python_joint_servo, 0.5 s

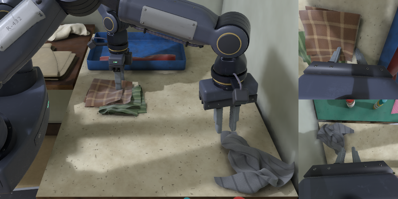R joints -33 68 -74 62 -134 -73 66, 631 -206 152, 10 -1 -99, -99 -1 -10, 22. L joints 26 40 26 117 -57 40 32, 400 213 17, -1 -6 -100, 20 98 -6, 46. Torso joints 488. Base. Camera 398 -712 611, 9 80 -59, 99 -11 0
right.servo_j([-0.572, 1.185, -1.284, 1.081, -2.332, -1.273, 1.157])
right.gripper.move(0.022)
left.servo_j([0.454, 0.696, 0.456, 2.040, -0.993, 0.706, 0.559])
left.gripper.move(0.046)
torso.move(0.488)
base.move(0.000, 0.000, 0.000)

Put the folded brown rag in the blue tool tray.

right.servo_j([-0.572, 1.185, -1.284, 1.080, -2.333, -1.274, 1.158])
left.servo_j([0.444, 0.699, 0.448, 2.041, -1.003, 0.706, 0.573])
left.gripper.move(0.032)
